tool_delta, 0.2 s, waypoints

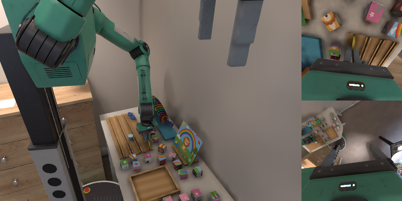R 96 89 307, 0 100 0, 11 0 -99, 110. L -34 837 948, 0 100 0, -93 0 -37, 5. Base. Camera 889, -1 52 86, 100 2 0

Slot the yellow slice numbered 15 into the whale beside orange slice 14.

R500500500 L501500491500500500495 B500500500
